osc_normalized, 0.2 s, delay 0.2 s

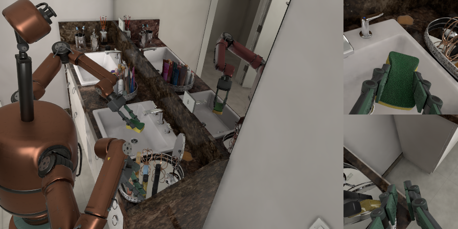R 299 -504 1043, 33 -41 -85, -78 -63 0, 16. L 566 -65 1000, 36 -68 -65, -88 -47 0, 43. Camera -123 -1010 1982, 58 55 -61, 75 -64 13

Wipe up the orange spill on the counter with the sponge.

[0.000, 0.000, 0.000, 0.000, 0.000, 0.000, 0.77, 0.148, -0.253, -0.014, 0.001, -0.001, 0.024, 0.40]
